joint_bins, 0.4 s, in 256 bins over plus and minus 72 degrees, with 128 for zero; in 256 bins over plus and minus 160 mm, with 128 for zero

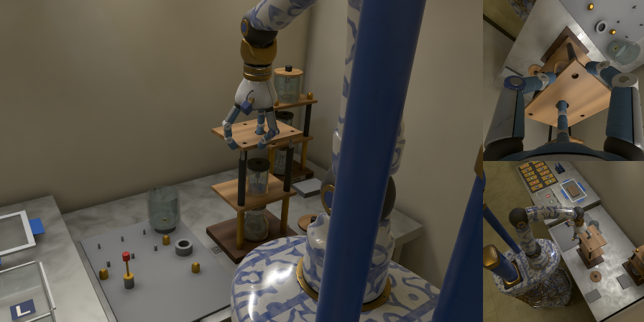R joints 6 -2 0 122 -2 56 -17, 397 -41 314, 6 -4 -100, 98 21 5, 62, tips 0 -22 144, 43 21 146, -43 22 146. Torso joints 579. Base. Camera -299 462 676, 75 -51 -43, -55 -84 3

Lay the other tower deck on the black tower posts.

128 128 128 128 128 127 129 85 128 128 128 128 128 128 128 128 128 128 128 128 128
